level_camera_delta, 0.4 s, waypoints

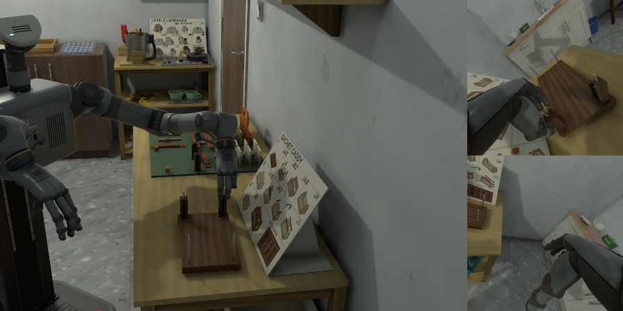R -386 606 997, 0 100 0, 87 0 -49, 96, tips 17 -13 122, 29 106 123, 6 107 125, -18 107 121. L -19 771 1461, -1 100 -4, -14 4 99, 35, tips 17 -21 124, 26 -73 125, 6 -72 124, -13 -40 66. Base. Camera 879, 1 40 92, 100 -2 0

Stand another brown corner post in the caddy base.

R500500500 L480447570500500500501t500500500i500500500m500500500r500500500 B500500500
